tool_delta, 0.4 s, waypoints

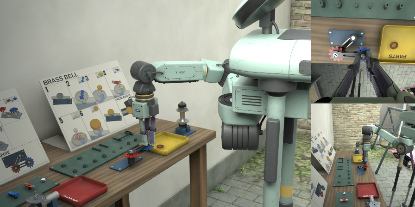R -57 593 1450, 0 100 0, 58 0 81, 15. Camera 675, -1 30 95, 100 4 0

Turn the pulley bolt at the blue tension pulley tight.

R503505500500500386500
